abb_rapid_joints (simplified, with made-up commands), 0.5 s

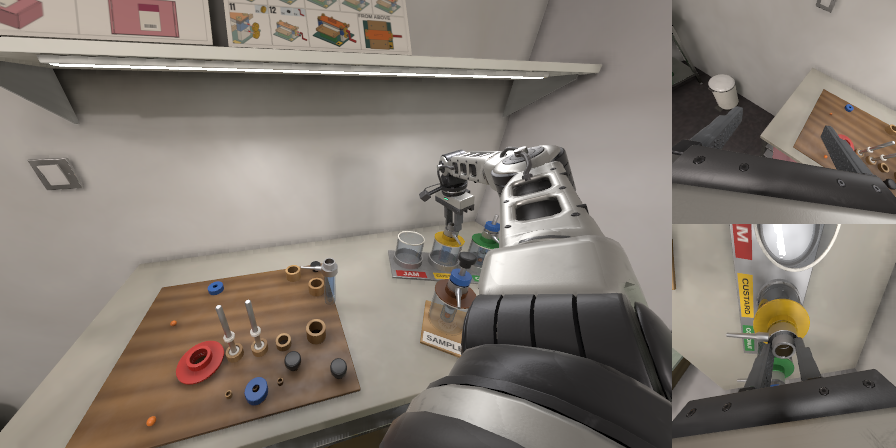R joints -36 102 5 39 -76 75 -103, 247 -791 1023, -15 -25 -96, 84 -54 1, 30. L joints 130 81 -117 139 -123 56 59, 450 247 1169, 82 -17 -54, -20 -98 1, 110. Torso joints 471. Base. Head -48 29. Camera 101 -68 1371, 59 -65 -48, -74 -67 0
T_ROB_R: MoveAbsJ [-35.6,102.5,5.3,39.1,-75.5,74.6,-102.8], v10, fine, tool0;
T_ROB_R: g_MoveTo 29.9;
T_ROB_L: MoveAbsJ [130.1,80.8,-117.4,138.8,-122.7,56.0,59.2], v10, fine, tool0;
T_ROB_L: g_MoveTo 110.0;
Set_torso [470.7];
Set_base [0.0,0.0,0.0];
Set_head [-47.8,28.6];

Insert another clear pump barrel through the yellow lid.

T_ROB_R: MoveAbsJ [-35.9,102.4,5.3,39.1,-75.4,74.4,-102.8], v10, fine, tool0;
T_ROB_R: g_MoveTo 46.9;
Set_base [0.1,-0.1,0.0];
